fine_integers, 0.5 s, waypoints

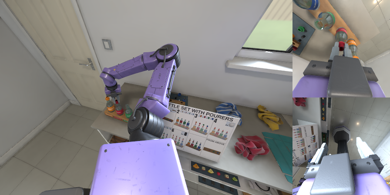R 484 -77 432, 0 0 -100, 0 -100 0, 94. L -112 565 188, 0 1 -100, -98 -18 0, 18. Base. Head 85 46. Camera 58 76 702, 6 70 -71, 100 -9 0
48408,-7652,43161,-31383,24,12,9400,-11191,56510,18814,-24160,20056,122,1788,0,0,0,14826,7985

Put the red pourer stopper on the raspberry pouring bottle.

48333,-7287,43273,-31411,28,4,9400,-11201,56567,19197,-24209,20090,-20,45,9,-2,-2,14807,7980
